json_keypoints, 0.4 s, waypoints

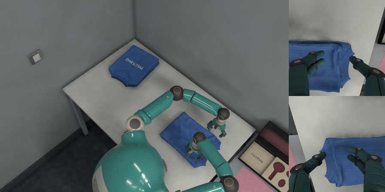R 394 23 107, 1 0 -100, -40 92 0, 54, tips 0 -36 145, 12 35 147, -12 35 147. L 593 115 109, 1 0 -100, 41 -91 0, 63, tips 0 41 146, 12 -39 147, -12 -39 147. Base. Camera -129 -527 1801, 19 52 -83, 94 -34 0
{"right": {"points": [393.3, 22.7, 226.5, 409.1, -11.2, 106.7, 379.4, 56.3, 106.4], "thumb": [0.0, -36.2, 145.3], "index": [11.5, 34.8, 147.0], "middle": [-11.5, 34.8, 146.7]}, "left": {"points": [592.6, 114.5, 228.8, 610.3, 77.1, 108.8, 576.3, 152.3, 108.8], "thumb": [0.0, 40.6, 145.6], "index": [11.5, -39.0, 146.6], "middle": [-11.5, -39.1, 146.8]}, "base": [0.0, 0.0, 0.000]}

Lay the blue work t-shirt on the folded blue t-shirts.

{"right": {"points": [399.1, 4.2, 186.0, 414.9, -29.8, 66.1, 384.9, 37.8, 65.8], "thumb": [0.0, -36.1, 145.7], "index": [11.5, 35.1, 147.0], "middle": [-11.5, 34.6, 146.7]}, "left": {"points": [600.8, 100.8, 186.7, 618.4, 62.1, 67.0, 584.2, 137.9, 66.4], "thumb": [0.0, 40.9, 145.6], "index": [11.5, -39.3, 146.6], "middle": [-11.5, -39.5, 146.9]}}
